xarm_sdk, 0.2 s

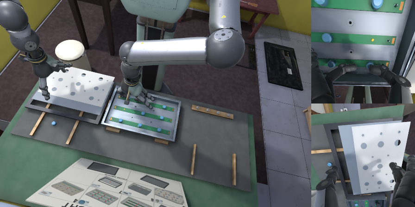R 449 -332 947, 1 0 -100, -100 0 -1, 126, tips 0 -73 146, 23 101 131, 0 73 147, -23 101 131. L 395 -12 866, 1 -2 -100, -2 -100 2, 26, tips 0 22 127, 23 -102 129, 0 -22 131, -23 -101 131. Base. Camera 792 114 1608, -48 -1 -88, -21 97 11
right.set_servo_cartesian([449.1, -331.6, 946.6, -179.6, 0.3, -90.2])
right.set_gripper_position(850)
right.move_thumb(0.0, -73.1, 145.8)
right.move_index(23.0, 100.6, 130.6)
right.move_middle(0.0, 72.9, 146.6)
right.move_ring(-23.0, 101.1, 130.6)
left.set_servo_cartesian([394.8, -11.7, 866.4, 179.1, -0.5, -1.3])
left.set_gripper_position(178)
left.move_thumb(0.0, 22.1, 127.5)
left.move_index(23.0, -102.1, 129.3)
left.move_middle(0.0, -22.1, 131.2)
left.move_ring(-23.0, -100.7, 130.9)
base.move(0.0, 0.0, 0.0)

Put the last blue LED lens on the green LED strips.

right.set_servo_cartesian([452.4, -331.0, 945.9, -180.1, 0.4, -88.7])
right.set_gripper_position(847)
right.move_thumb(0.0, -72.1, 144.8)
right.move_index(23.0, 103.0, 128.6)
right.move_middle(0.0, 69.9, 146.6)
right.move_ring(-23.0, 103.0, 128.6)
left.set_servo_cartesian([394.5, -8.0, 858.0, 180.3, -0.3, -1.2])
left.set_gripper_position(224)
left.move_thumb(0.0, 29.1, 136.3)
left.move_index(23.0, -102.2, 129.2)
left.move_middle(0.0, -22.2, 131.1)
left.move_ring(-23.0, -103.6, 128.0)
base.move(0.1, 0.0, 0.0)
